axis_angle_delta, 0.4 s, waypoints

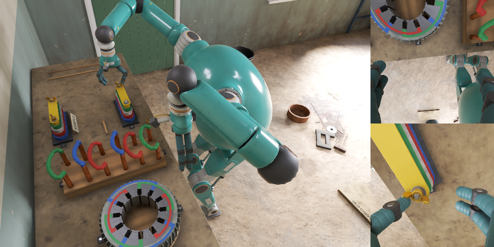R 453 -209 138, 0 0 -100, 98 -22 0, 63, tips 0 -39 141, 12 41 143, -12 41 143. L 269 357 271, 0 0 -100, 0 -100 0, 126, tips 0 75 145, 12 -74 147, -12 -74 147. Base. Camera 391 832 846, -20 -69 -70, -97 24 3

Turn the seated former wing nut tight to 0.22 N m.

right position: 3.0 2.3 0.0; rotation: 0.00 -0.01 1.00 9.2; gripper: 6.8; thumb: 0.0 -0.5 0.0; index: 0.0 0.0 0.0; middle: 0.0 0.0 0.0
left position: 0.0 0.0 0.0
base: 0.0 0.0 0.0
